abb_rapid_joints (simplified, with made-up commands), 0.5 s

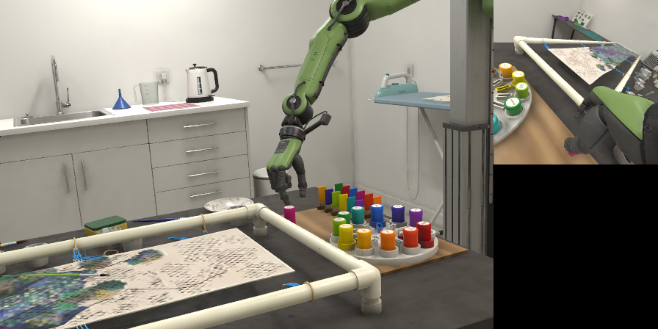R joints -52 63 54 12 116, 119 -691 92, 10 16 -98, 55 -83 -8, 26, tips 15 18 124, 15 75 125, 6 44 74, -10 41 66. Torso joints 863. Base. Camera 1370 -1036 450, -96 18 -21, 20 98 -7
MoveAbsJ [-52.2,63.3,53.9,11.6,116.3], v10, fine, tool0;
g_MoveTo 26.0;
Set_thumb [15.2,18.3,124.3];
Set_index [15.2,75.2,125.5];
Set_middle [6.1,43.5,73.8];
Set_ring [-10.0,40.5,65.8];
Set_torso [863.2];
Set_base [0.0,0.0,0.0];

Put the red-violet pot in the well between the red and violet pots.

MoveAbsJ [-47.2,58.1,45.3,16.7,110.8], v80, fine, tool0;
g_MoveTo 26.6;
Set_thumb [14.9,18.1,124.3];
Set_index [15.2,75.1,125.5];
Set_middle [6.6,43.2,73.7];
Set_ring [-10.0,40.5,65.9];
Set_base [-0.2,0.0,0.0];
